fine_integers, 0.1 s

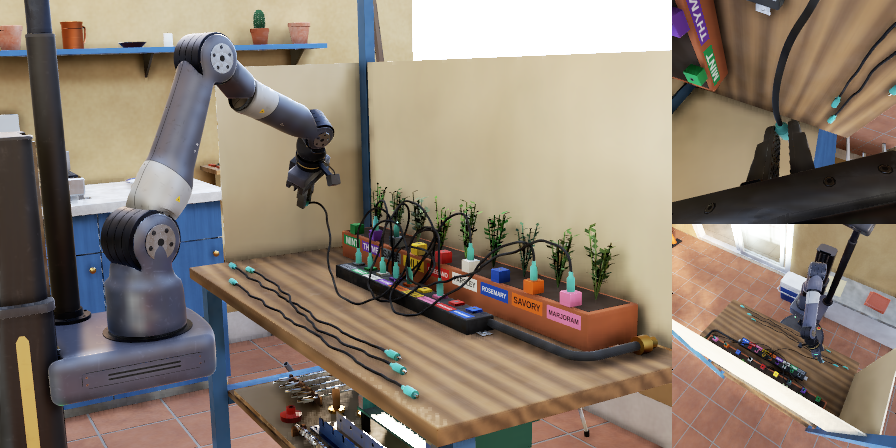R 530 310 190, 12 59 -80, -82 -39 -41, 12. Base. Camera -290 -1504 505, 44 88 -19, 89 -45 -4
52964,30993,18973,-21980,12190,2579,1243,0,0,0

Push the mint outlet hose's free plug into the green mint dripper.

54684,32115,20751,-23267,10706,1712,41,3,3,0
